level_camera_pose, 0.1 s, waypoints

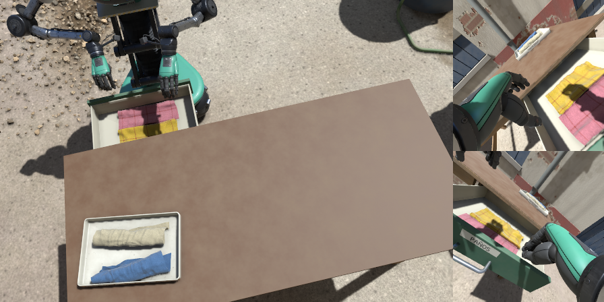R -602 1328 948, 11 93 -36, 26 -38 -89, 0, tips 15 39 125, 21 50 126, 4 52 126, -13 53 122, -28 54 109. L -331 1261 881, -2 97 -25, 5 25 97, 80, tips 15 1 125, 21 -94 125, 4 -94 125, -12 -95 122, -27 -94 107. Base. Camera 2154, -6 91 42, 100 7 0
R350832487511593464526462411000t500500500i500500500m500500500r500500500l500500500 L417815470498597475505525597080t500500500i500500500m500500500r500500500l500500500 B500500500

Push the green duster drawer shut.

R348844495511588453520452414000t500506498i500499499r500498500l500498500 L421811474498596471505529596080l500498500
